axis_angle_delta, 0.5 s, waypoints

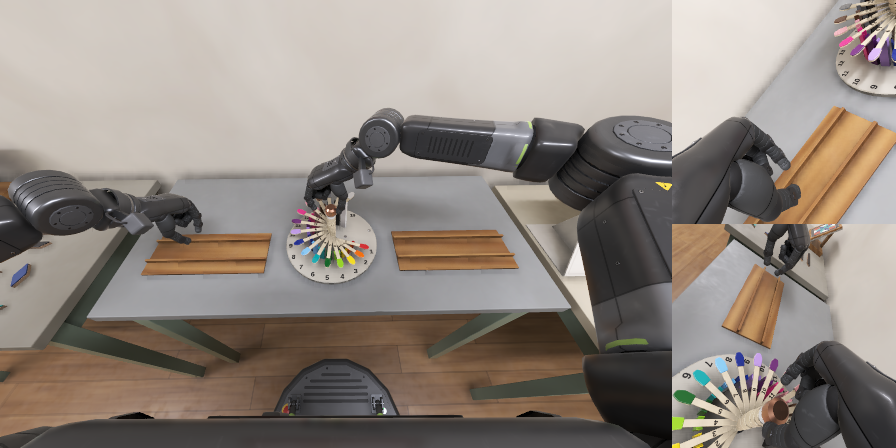R 462 24 996, -1 0 -100, 21 98 0, 30, tips 15 15 124, 15 77 126, 6 44 74, -10 40 66, -21 39 59. L 401 335 974, 0 0 -100, -94 34 0, 9, tips 15 -30 124, 15 -64 126, 7 -43 74, -10 -40 66, -21 -39 59. Base. Head 0 49. Camera 85 1 1391, 64 0 -77, 0 -100 0

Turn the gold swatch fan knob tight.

right position: -0.5 2.3 0.1; rotation: -0.87 -0.42 -0.26 0.5; gripper: 2.5; thumb: 0.0 0.6 0.0; index: 0.0 0.0 0.0; middle: 0.0 0.0 0.0; ring: 0.0 0.0 -0.1; little: 0.0 -0.1 0.0
left position: 0.0 0.0 0.0; rotation: -0.93 0.34 0.17 0.1; gripper: 0.9; thumb: -0.1 0.0 0.0; index: 0.0 0.0 0.0; middle: 0.0 0.0 0.0; ring: 0.0 0.0 -0.1; little: 0.0 0.0 0.0
base: 0.0 0.0 0.0
head: 0.0 -0.2
